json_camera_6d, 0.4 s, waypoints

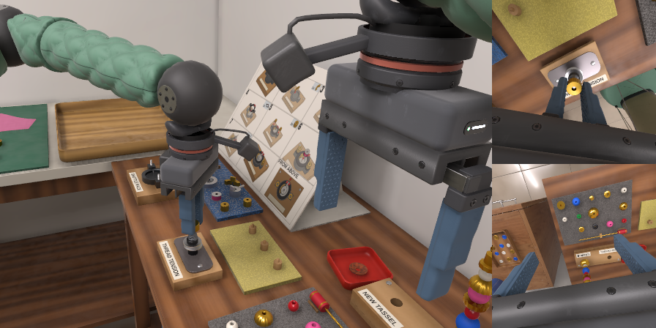R 99 53 318, -4 90 43, -44 -40 80, 110. L -85 91 646, -4 90 43, -28 40 -87, 21. Camera 447, 4 -90 -43
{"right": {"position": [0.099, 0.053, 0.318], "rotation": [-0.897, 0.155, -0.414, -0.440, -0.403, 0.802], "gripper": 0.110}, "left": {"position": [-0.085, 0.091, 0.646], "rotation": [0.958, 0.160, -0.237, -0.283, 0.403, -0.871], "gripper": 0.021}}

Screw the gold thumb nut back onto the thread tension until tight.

{"right": {"position": [0.099, 0.053, 0.318], "rotation": [-0.897, 0.156, -0.414, -0.440, -0.404, 0.802], "gripper": 0.110}, "left": {"position": [-0.085, 0.091, 0.647], "rotation": [0.958, 0.161, -0.238, -0.284, 0.401, -0.871], "gripper": 0.036}}
